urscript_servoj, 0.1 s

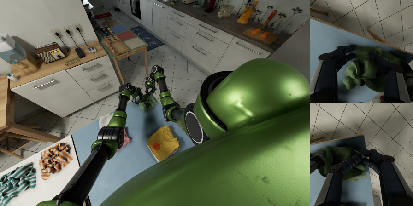R joints 21 26 77 41 -110 85, 591 -347 859, 0 0 -100, -8 -100 0, 0, tips 0 -6 143, 12 7 145, -12 6 145. L joints -36 41 46 29 -58 131, 597 -214 838, -1 0 -100, 24 -97 0, 34, tips 0 26 146, 12 -25 147, -12 -25 147. Torso joints 628. Base. Camera 91 -42 1619, 43 -30 -85, -58 -82 0
servoj([0.3704, 0.4451, 1.3426, 0.7124, -1.9181, 1.4872]) # right
rq_move(255) # right
set_thumb([0.000, -0.006, 0.143]) # right
set_index([0.012, 0.007, 0.145]) # right
set_middle([-0.012, 0.006, 0.145]) # right
servoj([-0.6311, 0.7240, 0.8065, 0.5102, -1.0173, 2.2915]) # left
rq_move(186) # left
set_thumb([0.000, 0.026, 0.146]) # left
set_index([0.012, -0.025, 0.147]) # left
set_middle([-0.012, -0.025, 0.147]) # left
set_torso([0.628])
set_base([0.000, 0.000, 0.0000])

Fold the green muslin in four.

servoj([0.3704, 0.4464, 1.3397, 0.7122, -1.9173, 1.4865]) # right
rq_move(254) # right
set_thumb([0.000, -0.001, 0.141]) # right
set_index([0.012, 0.002, 0.143]) # right
set_middle([-0.012, 0.001, 0.143]) # right
servoj([-0.6330, 0.7323, 0.7818, 0.5134, -1.0033, 2.2850]) # left
rq_move(196) # left
set_thumb([0.000, 0.022, 0.145]) # left
set_index([0.012, -0.022, 0.146]) # left
set_middle([-0.012, -0.022, 0.146]) # left
set_base([0.000, 0.000, 0.0001])
